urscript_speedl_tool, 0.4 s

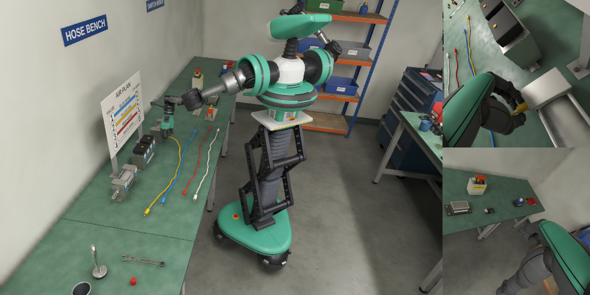R 415 424 1975, 0 100 0, -47 0 88, 96, tips 15 -12 123, 21 106 124, 4 106 125, -13 107 122, -28 104 102. L -279 933 1493, 3 98 20, 12 -21 97, 11, tips 15 -32 124, 24 -60 125, 7 -56 126, -10 -40 66, -21 -39 59. Base. Camera 992, 4 56 83, 100 -6 0

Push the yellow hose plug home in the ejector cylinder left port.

speedl(in_tool([0.000, 0.000, 0.000, 0.00, 0.00, 0.00]), a=5) # right
rq_move(0) # right
set_thumb([0.000, 0.000, 0.000]) # right
set_index([0.000, 0.000, 0.000]) # right
set_middle([0.000, 0.000, 0.000]) # right
set_ring([0.000, 0.000, 0.000]) # right
set_little([0.000, 0.000, 0.000]) # right
speedl(in_tool([0.012, 0.011, -0.002, -0.01, -0.02, 0.02]), a=5) # left
rq_move(243) # left
set_thumb([0.002, -0.011, -0.003]) # left
set_index([-0.001, 0.006, -0.003]) # left
set_middle([-0.001, 0.016, -0.005]) # left
set_ring([0.000, 0.000, 0.000]) # left
set_little([0.000, 0.000, 0.000]) # left
set_base([0.000, 0.000, 0.000])
